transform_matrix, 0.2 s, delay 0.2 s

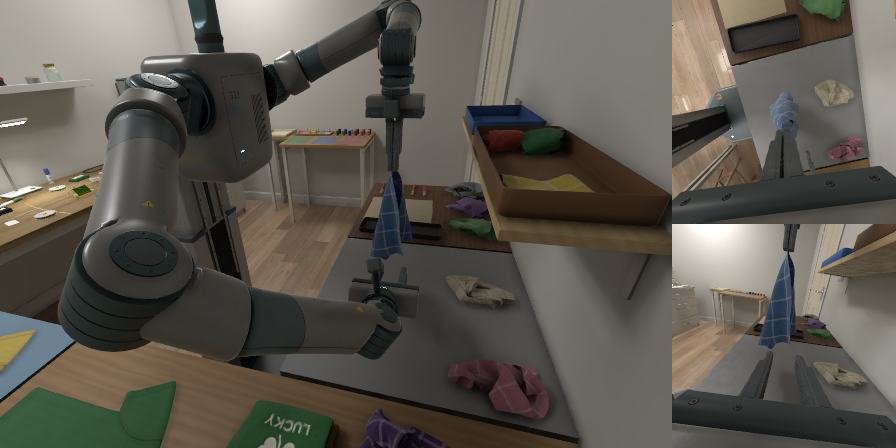R 524 -152 927, 0 97 -26, 100 0 0, 40. L 500 15 1131, 0 1 -100, 100 -9 0, 2. Camera 591 -769 1377, -27 85 -46, 96 28 -5
right matrix: -0.001 1.000 -0.002 0.524 0.261 0.002 0.965 -0.152 0.965 0.000 -0.261 0.927; gripper: 0.040
left matrix: 0.095 0.996 -0.004 0.500 0.996 -0.094 0.005 0.015 0.005 -0.005 -1.000 1.131; gripper: 0.002

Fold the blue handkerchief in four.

left matrix: 0.094 0.996 -0.004 0.500 0.996 -0.094 0.006 0.015 0.006 -0.005 -1.000 1.131; gripper: 0.001
